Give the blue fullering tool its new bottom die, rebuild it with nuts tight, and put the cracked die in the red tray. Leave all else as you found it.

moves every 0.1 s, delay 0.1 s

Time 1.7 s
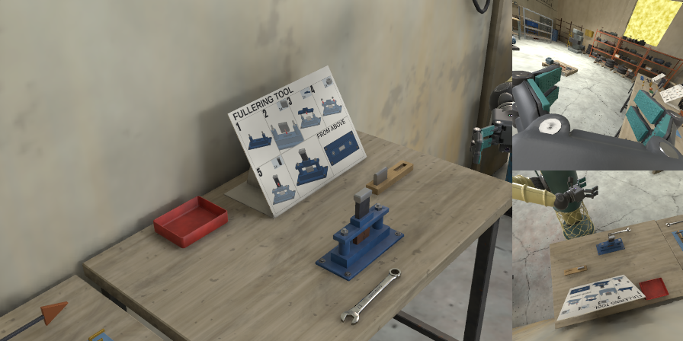C530 R613659533473507404404496527112e724615650

hold
B505500500
B516500500
B530500500
B543500500
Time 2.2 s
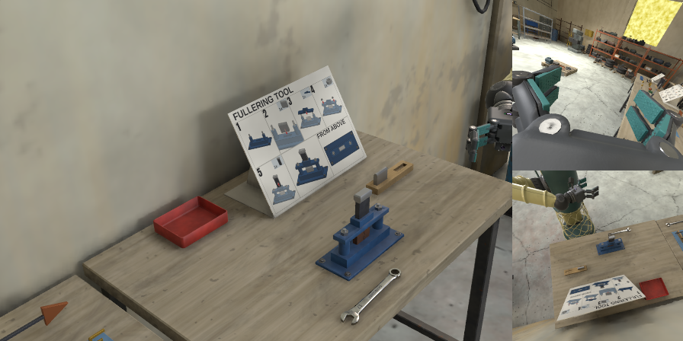C530 R607659536472507404404496527112e718615653

B552500500
B557500500
B555500500
B550500500
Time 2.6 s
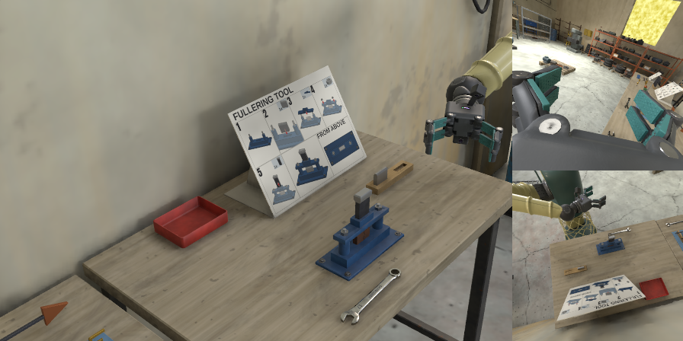C530 R586659547473507404404496527112e697615664

B539500500
B525500500
hold
hold
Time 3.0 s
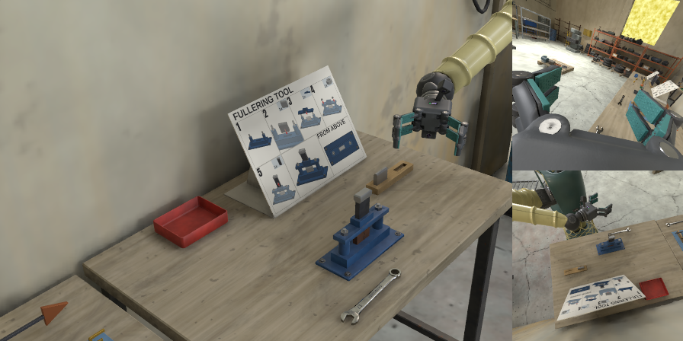C530 R576659552473507404404497527112e687615669

hold
hold
hold
hold
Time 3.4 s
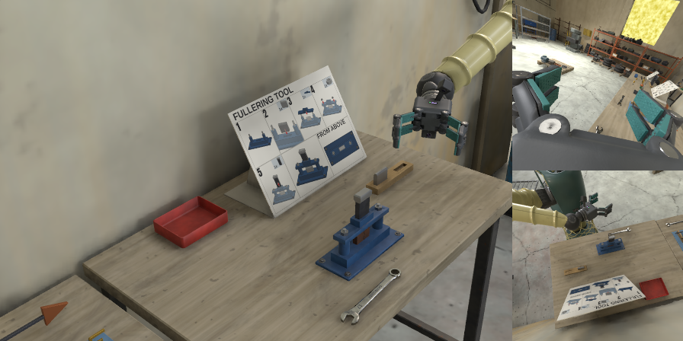C530 R576659552473507404404496527112e687615669

hold
hold
R500500500
hold
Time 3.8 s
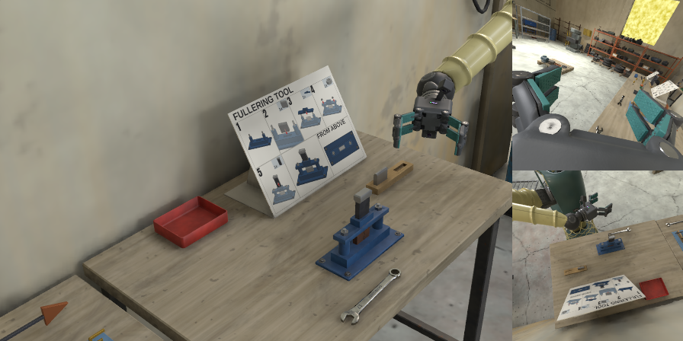C530 R577659552473507404404496527112e687615669

R502500498501499502500
R503501496502497504500
R506502494503496506500
R508503492505495508500
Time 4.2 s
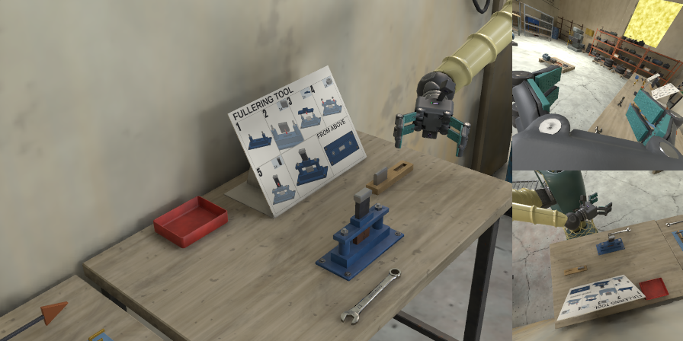C530 R578659551475508403403492525112e687614669

R511504490506493510500
R513505489507491512500
R515507488507489514500e494499497
R518508488508487517500e493500497
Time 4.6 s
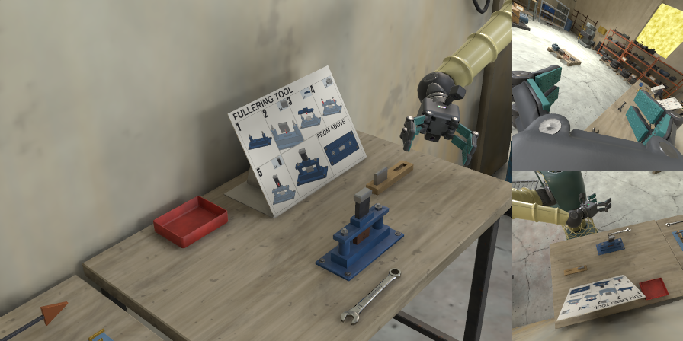C530 R583661547484513402404474512112e685613667

R519511488509486519500e492498495
R520512488510484520500e491496494
R522514488510482521500e490496493
R523517491510480522500e491496492
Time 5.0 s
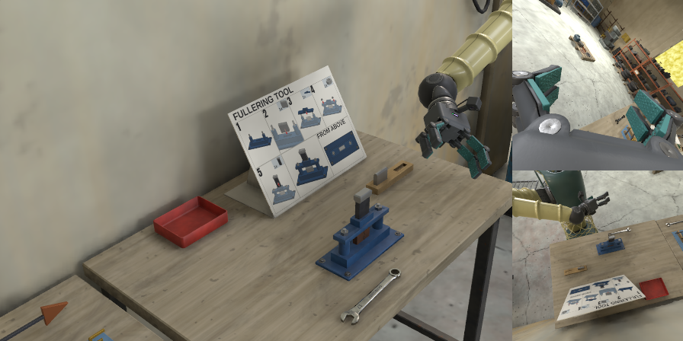C530 R591666542500525403416448486112e682613666

R523519493511478523500e490496491
R522520495511477524500e489496491
R521522498511475525500e489495490
R520524501511473525500e488495489
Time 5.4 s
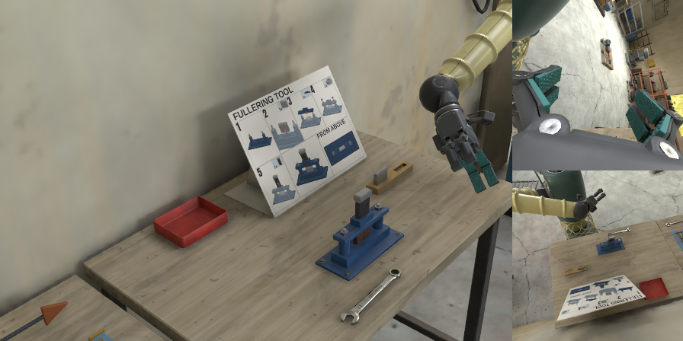C530 R602676539521546414455427449112e677611662

R518525504511471525500e488495489
R514525508512470525500e488495489
R510525512512469524500e488495488
R507524514512467523500e487495487
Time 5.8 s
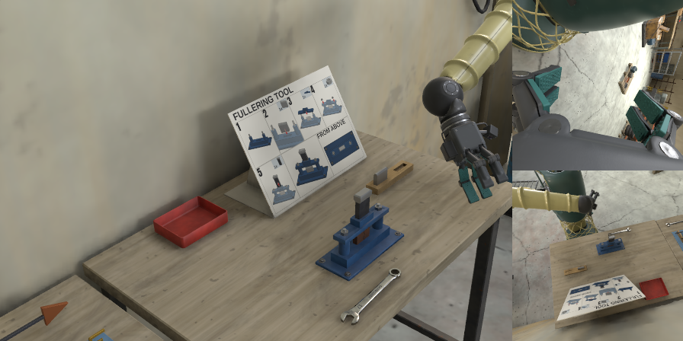C530 R609687542533570436510430429112e672609658

R503522517513466522500e487496487
R498520519513466521500e487495487
R493517520513466519500e487495487
R488513521514466518500e487496486
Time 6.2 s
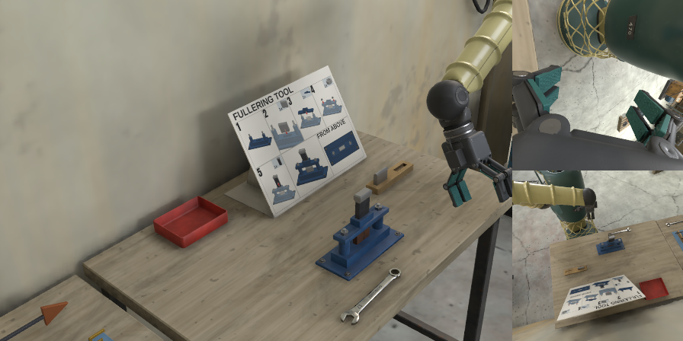C530 R609695549533587464559451435112e668608655

R484510521515466517500e488496486
R481506520515467516500e489496487
R478502518516468515500e488496487
R475499517516469513500e489496487
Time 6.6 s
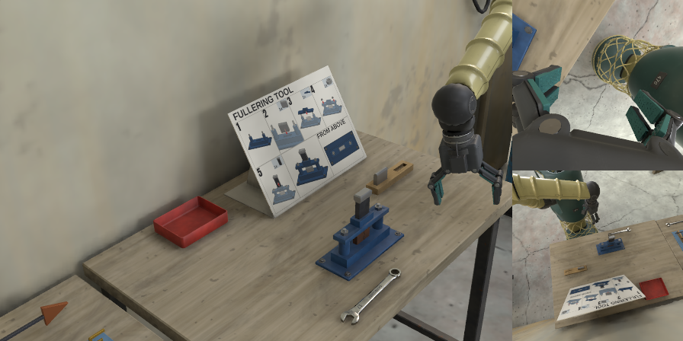C530 R602699559519598498593481467112e663607650

R473496514516471512500e489496486
R471493511516473512500e489497486
R469491507516474511500e488497485
R468492502516475510500e487497484
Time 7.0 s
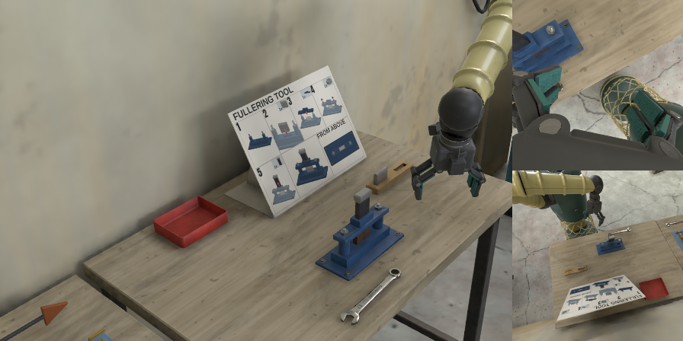C530 R588696565494596528599502513112e656606644

R468492498515476509500e487497484
R470491496514478508500e488497485
R472490494513480508500e489498486
R474490492512482507500e489499487
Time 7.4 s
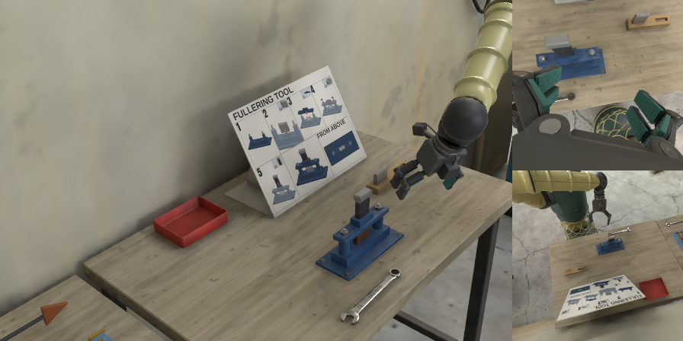C530 R575692564472587541589507546112e651606637

R477491492511484506500e491499488
R480491492511485505500e492499489
R482491492510487505500e493499490
R485493492508490504500e494499492
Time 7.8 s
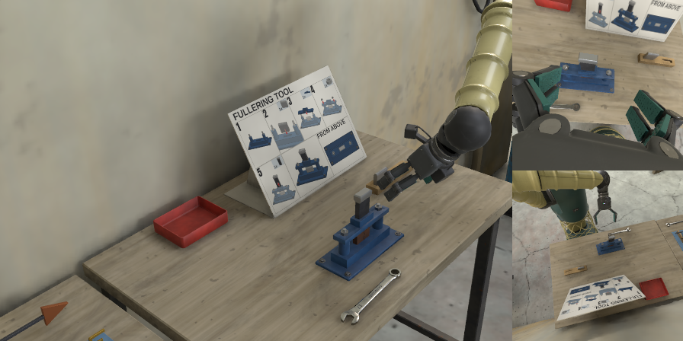C530 R566688561456577547576503565112e647605633

R488494493507492503500e495500493
R491495495505493503500e496500495
R494496497504495502500e498500497
R497498498e498500498
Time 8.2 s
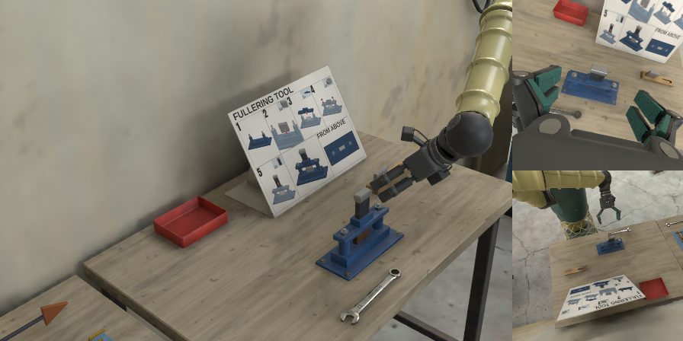C530 R561686559449571548569500573112e645605630

R499499498501499501500
hold
R500500500
hold
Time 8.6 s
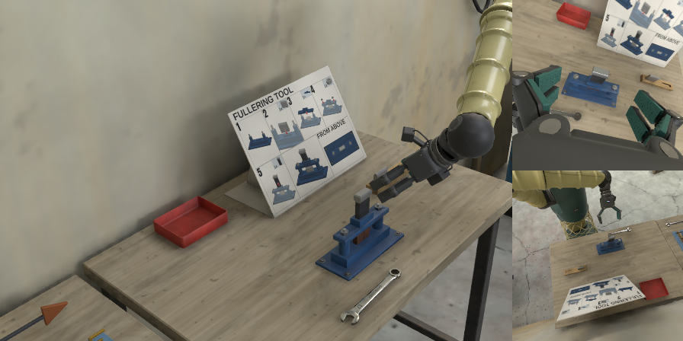C530 R561686558448570548568500573112e645605630

hold
hold
R498510502500500500460
R495521505500500500460e491509503
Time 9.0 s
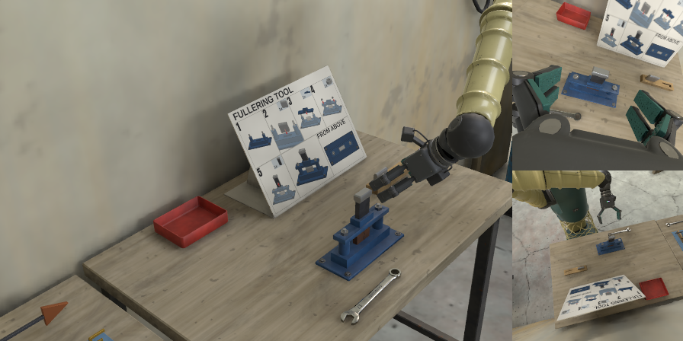C530 R561687558448570548568500573111e644606630

R493525506500500499460e488512504
R494521505499500500471e490510503
R497512502
R499503500500500500500
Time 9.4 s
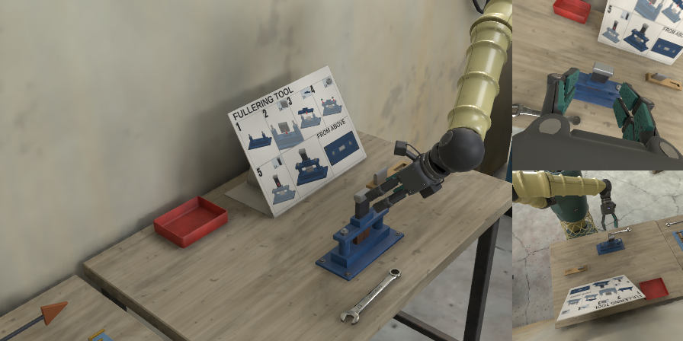C530 R558696561448571548568500573069e641609631

R500499500
hold
hold
hold
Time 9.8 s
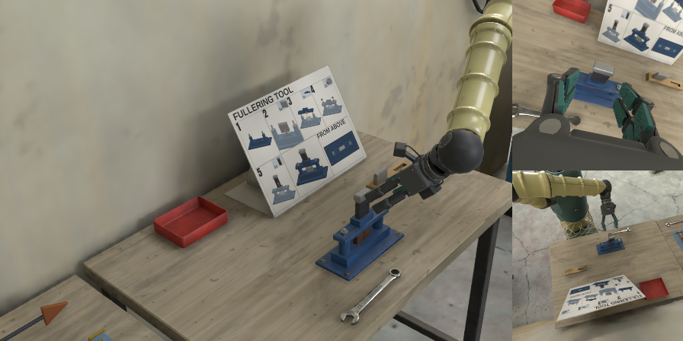C530 R558696561448571548568500573069e640610631

R493506508
R487512516500501500500
R484517519e494513511
R484518517e492515511
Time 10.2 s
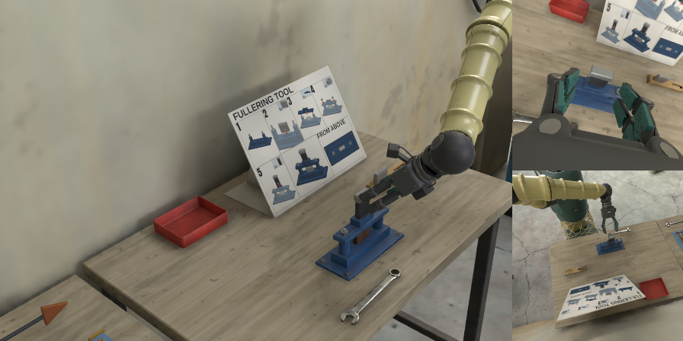C530 R554700566449571548569500573069e639613634

R486518514e493513508
R489514511e495509505
R494508506e497506503
R498503502
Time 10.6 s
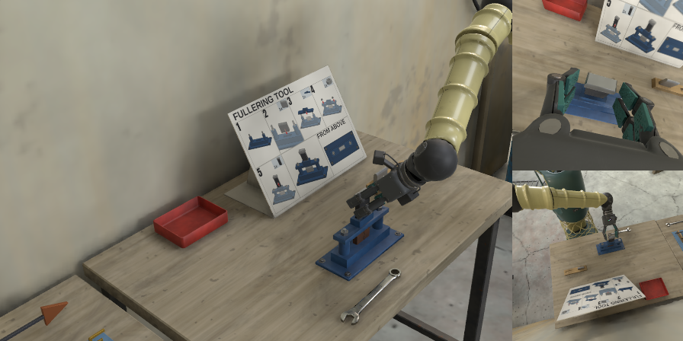C530 R549707571449571548569500573069e637617637

R500501500
hold
R500500500500500500460
hold
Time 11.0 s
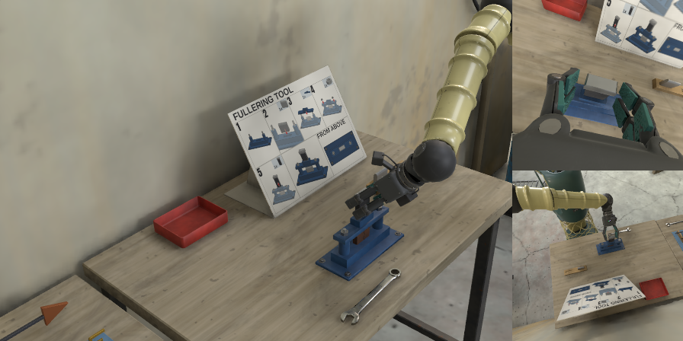C530 R549707571449571548569500573068e637617637

hold
hold
hold
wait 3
R500488500
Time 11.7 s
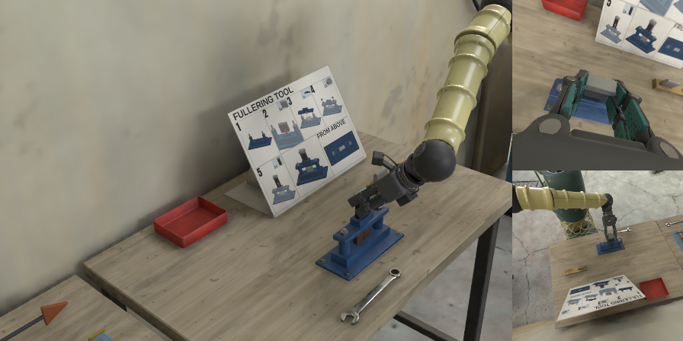C530 R549707571449571548569500573044e637617637

R500475500e511490502
R501460502e517486504
R504455508e523485508
R511464524e530489519
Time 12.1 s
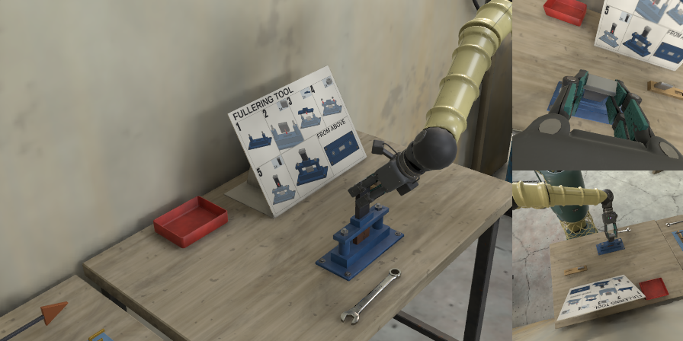C530 R549695572449571548569500573044e643612639

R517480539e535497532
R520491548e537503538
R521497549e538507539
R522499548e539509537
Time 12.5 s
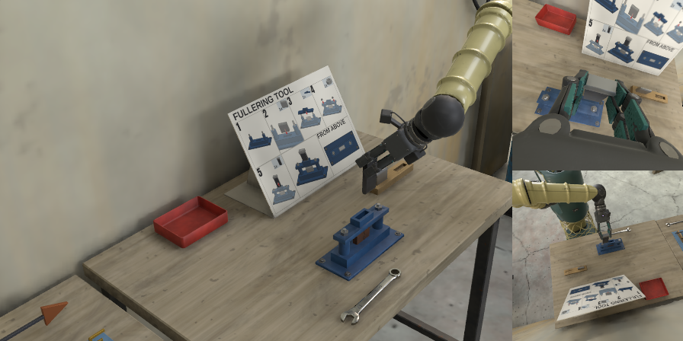C530 R557688589449571548569500573044e660613654

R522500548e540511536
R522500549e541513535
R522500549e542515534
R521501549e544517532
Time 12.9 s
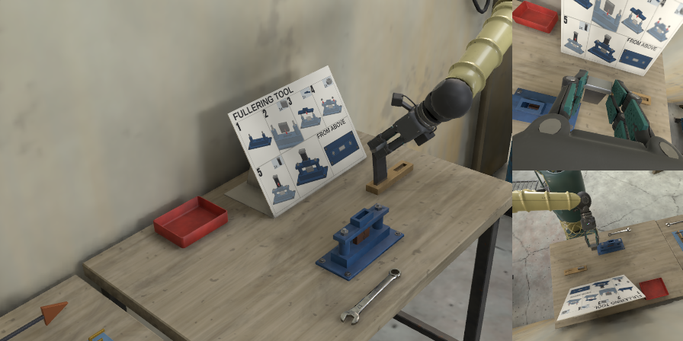C530 R565688608449571548569500573032e673617666

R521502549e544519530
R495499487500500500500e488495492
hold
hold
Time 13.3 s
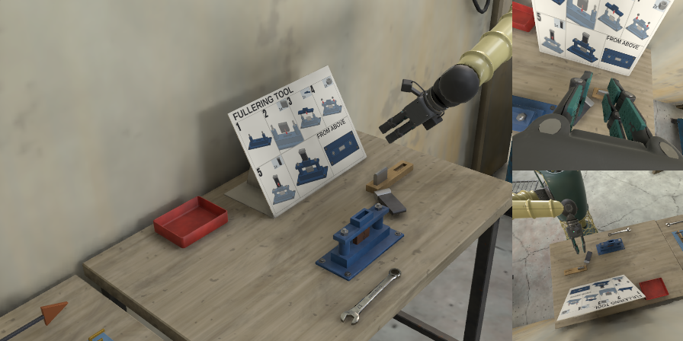C530 R570687617448571547568502574029e680619671

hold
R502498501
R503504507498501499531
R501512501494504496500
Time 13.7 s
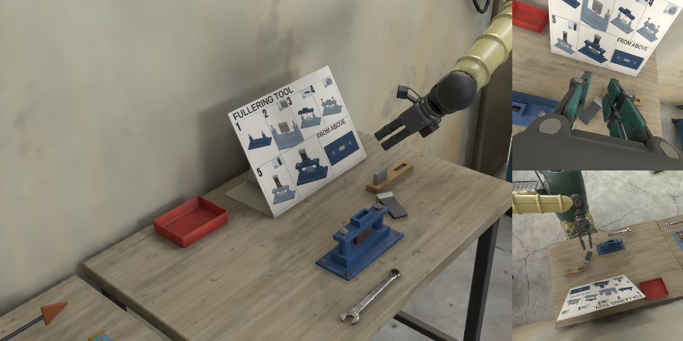C530 R569688616449571548569501573029e680620671

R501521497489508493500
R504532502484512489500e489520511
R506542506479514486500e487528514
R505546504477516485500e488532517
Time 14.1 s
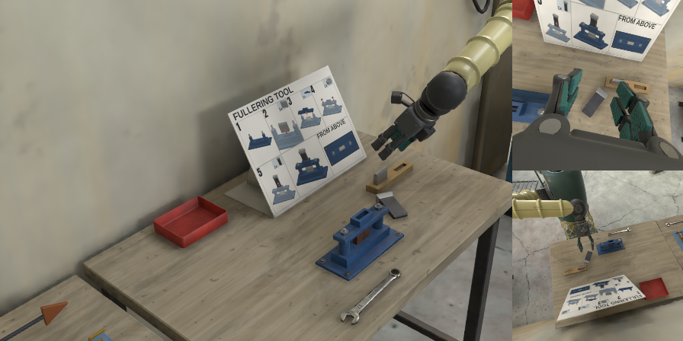C530 R570699616465585539578504562060e676627675

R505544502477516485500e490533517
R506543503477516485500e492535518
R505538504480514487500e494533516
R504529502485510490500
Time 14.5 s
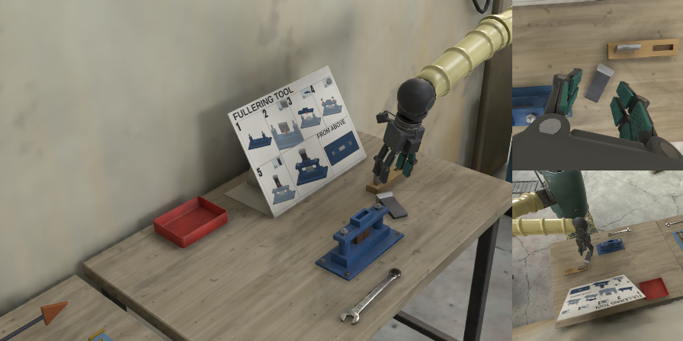C530 R573718618491599512592504540060e672641682

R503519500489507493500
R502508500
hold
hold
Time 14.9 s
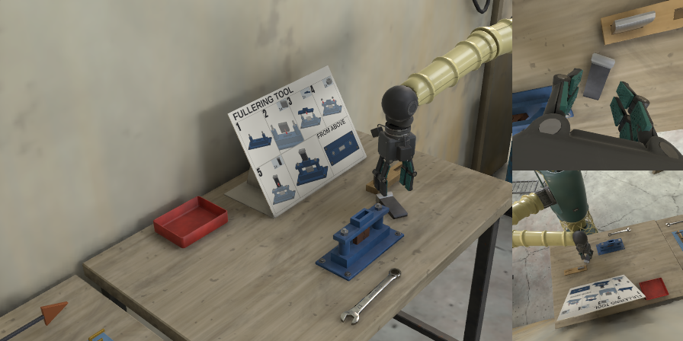C530 R574725618500600499595501531060e672646685

R499499499500500500500
hold
R500503500
R501512500
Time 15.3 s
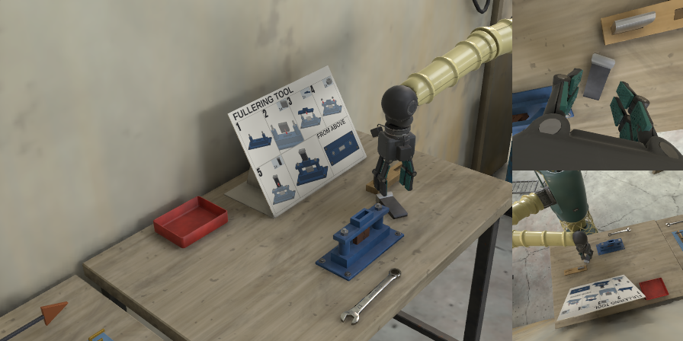C530 R574725618499600499595501532060e672646685

R500520500
R500523501e495511503
R500523500500501500500e495512503
R500520500
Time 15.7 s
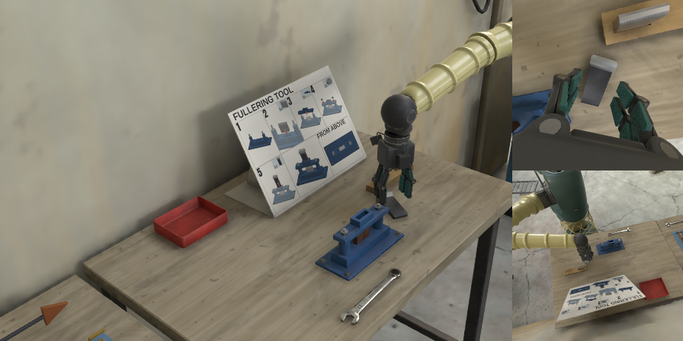C530 R574732618500600499595501532060e671649685

R500515500
R500508499
R500503499
hold
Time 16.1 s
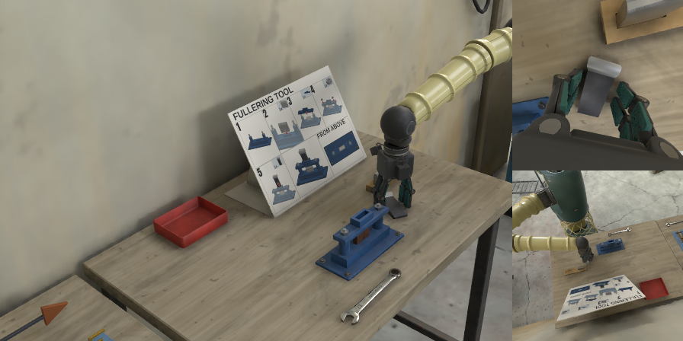C530 R574739618500600499595501531060e669652686

R500499500500500500467
hold
hold
hold
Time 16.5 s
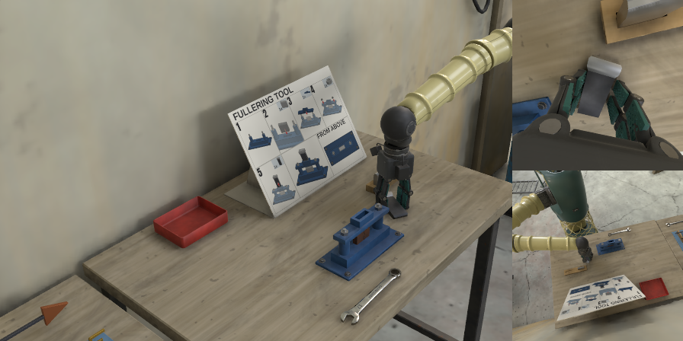C530 R574739618499600499595501531039e669652686

hold
hold
R500489500
R500477501501499501500e506491499
R502463506504498503500e513484499
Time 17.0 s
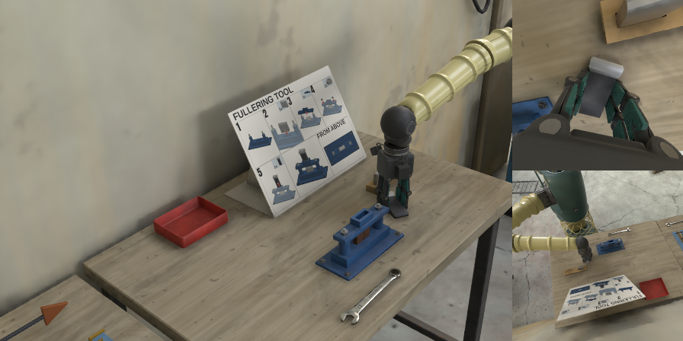C530 R574737619499600499595501531039e670650686

R504457513509497506500e519479498
R506465523515494510500e525479499
R509479530520492512500e528483502
R510486534522491514500
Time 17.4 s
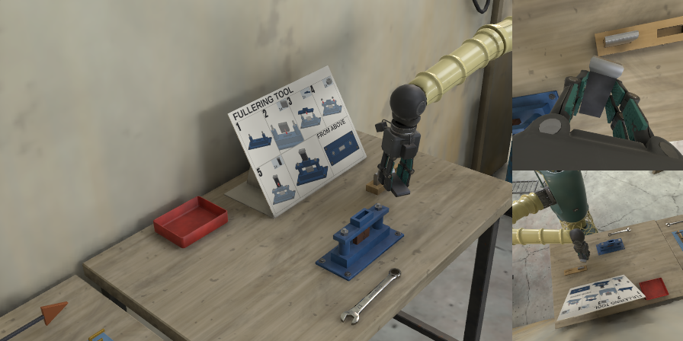C530 R576722626488598516592505538039e681642686

R509488534522490514500
R510488533523490514500e531496506
R510489534523491515500e531502508
R509489534522491515500e532506510
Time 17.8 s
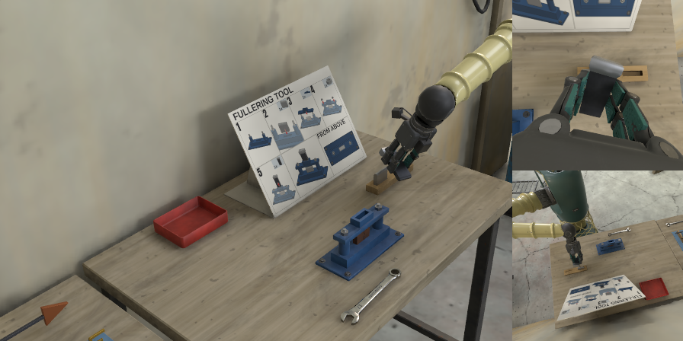C530 R579718639468586540585508552039e691640687

R509488534522491515500e533511511
R510489533523491515500e535516512
R510490532522491515500e535522512
R509497527519492513500
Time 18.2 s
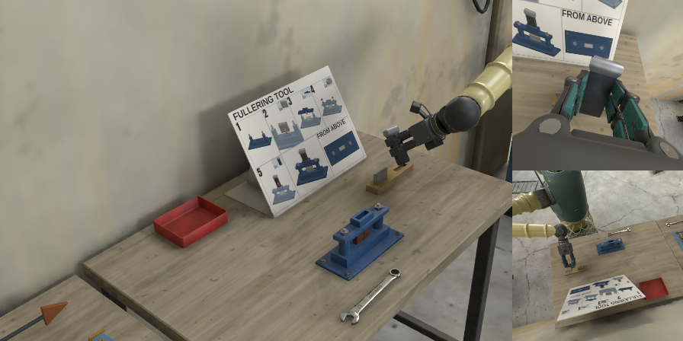C530 R584713656442556560574506567039e709647693

R507506521515494510500
R504515511510496506500
R502518503
R501512500
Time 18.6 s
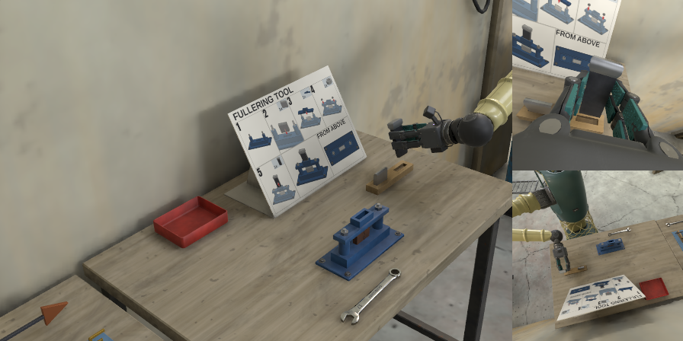C530 R586717663432537563568501573039e714654697

R500503499
hold
hold
hold
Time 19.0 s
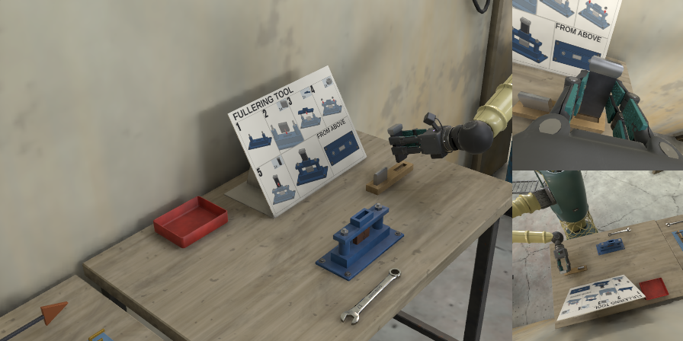C530 R586719664432537563568501573039e714655697

hold
hold
R500498499
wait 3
R500507498501500501500
R499514498502500501500e490508502
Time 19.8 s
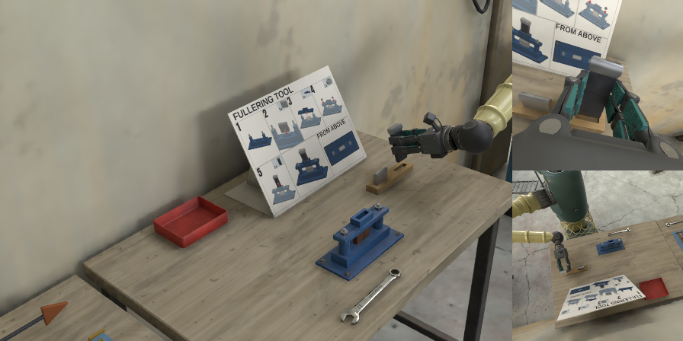C530 R586720663432536563568501573039e713655697

R499515499e490508502
R499512499e493505501
R500508499499500499500e496502500
R499505500499500498500e499501500
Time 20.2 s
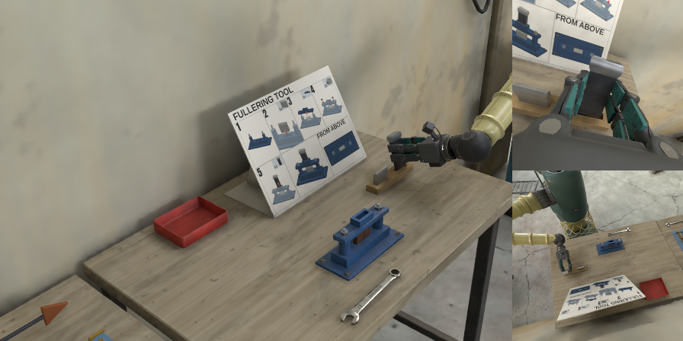C530 R586726663432536564568500573039e710657697

R499502500498500497500
R500500500498500498500
R500499500498500498500
R500499500498500498500
